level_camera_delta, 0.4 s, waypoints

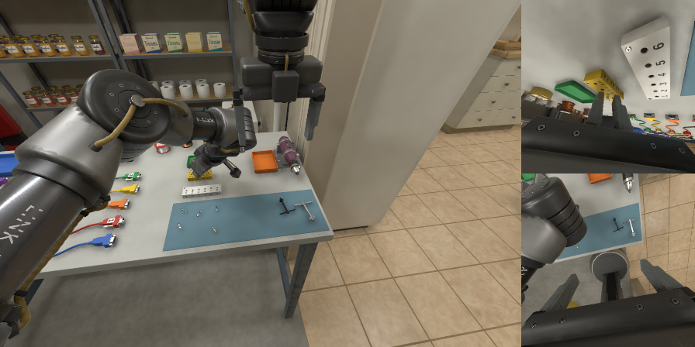R 28 194 323, 0 100 0, 99 0 14, 110. L -206 454 526, -54 76 35, -55 0 -84, 16. Camera 487, 0 66 75, 100 0 0

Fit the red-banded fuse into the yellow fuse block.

R500500500 L516455490500500500529
